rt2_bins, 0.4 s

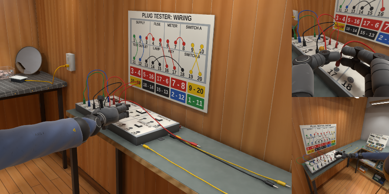R 749 -7 102, 70 71 -9, 71 -69 12, 0, tips 0 -11 159, 15 12 158, -15 11 161. Base. Camera 245 -1148 546, 47 83 -30, 87 -49 1

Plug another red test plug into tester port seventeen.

0 129 129 128 128 128 128 255 128 125 130 128 129 129 128 129 129 128 128 128
